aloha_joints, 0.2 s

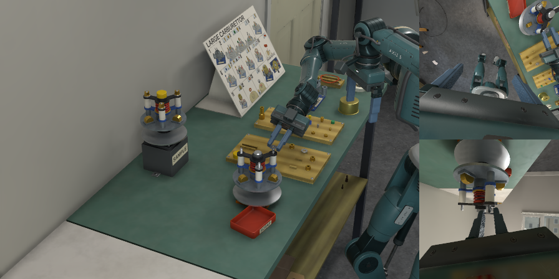R joints 53 65 -72 128 -154 32 34, 481 -135 173, 72 55 -43, -68 69 -24, 20. L joints 133 32 -95 107 130 -97 76, 340 93 393, 0 0 -100, 0 -100 0, 110. Torso joints 433. Base. Camera 1136 1393 1198, -24 -82 -52, -96 29 -2
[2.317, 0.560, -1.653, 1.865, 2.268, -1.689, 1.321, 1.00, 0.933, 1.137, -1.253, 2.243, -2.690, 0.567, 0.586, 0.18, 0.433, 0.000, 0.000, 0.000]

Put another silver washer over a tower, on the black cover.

[2.317, 0.560, -1.653, 1.865, 2.268, -1.689, 1.321, 1.00, 0.916, 1.133, -1.251, 2.236, -2.708, 0.560, 0.591, 0.13, 0.433, 0.000, 0.000, 0.000]
